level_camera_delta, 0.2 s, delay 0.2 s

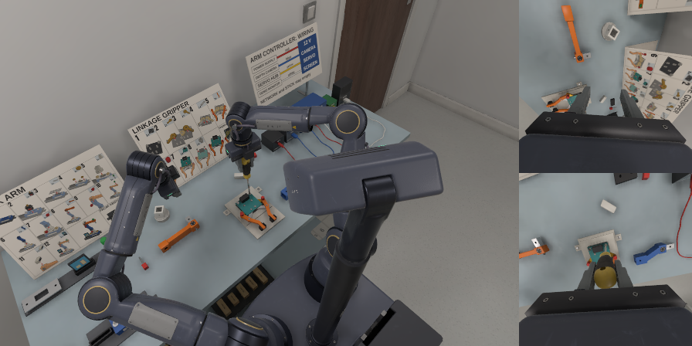R -98 807 719, -1 100 1, 85 0 52, 33. L -321 752 599, -2 90 43, -48 -39 79, 55. Base. Camera 1007, -5 76 65, 100 6 0

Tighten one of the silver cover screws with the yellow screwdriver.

R501500501500389501467 L500500500 B500500500
